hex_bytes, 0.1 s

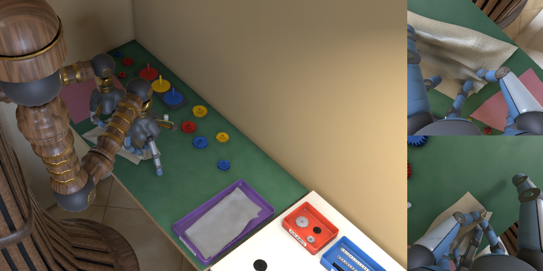R -164 1480 1231, 1 100 0, -88 1 -48, 0, tips 0 2 176, 115 0 177, 0 21 176, -116 0 177. L -297 1499 1363, 0 100 0, -85 1 -52, 22, tips 0 20 179, 146 0 157, 0 -21 179, -146 0 158. Base. Camera 2297, 2 75 66, 100 -3 0

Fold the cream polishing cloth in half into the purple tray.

800800800800800800FFF800800800800800800800800800800800800800800800800800800E888007ED7FE8008008007FC7D57FC800800800800800800
